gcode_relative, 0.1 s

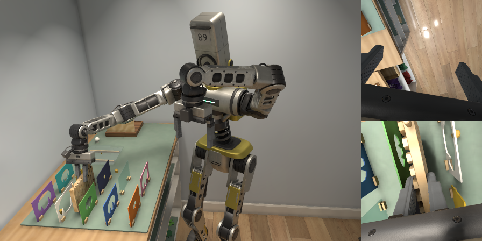R 621 -317 140, 22 13 -97, 51 -86 0, 18. L 500 195 430, 0 0 -100, 0 100 0, 110. Base. Camera 1152 668 860, -71 -57 -41, -61 79 -4

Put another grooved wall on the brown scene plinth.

T1 G91 G1 X-10.4 Y-7.5 Z17.5 A0.4 B0.2 C-1.5 S0.5
